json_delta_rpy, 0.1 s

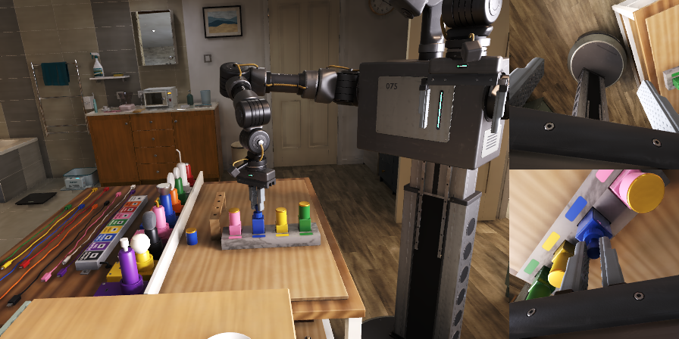R 453 -300 131, 0 0 -100, 25 -97 0, 14. L 379 221 432, 0 0 -100, 23 -97 0, 110. Base. Camera 1113 508 580, -60 -74 -30, -77 64 -5

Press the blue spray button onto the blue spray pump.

{"right": {"position": {"x": 0.1, "y": -0.1, "z": 0.5}, "grip": 0.00}}
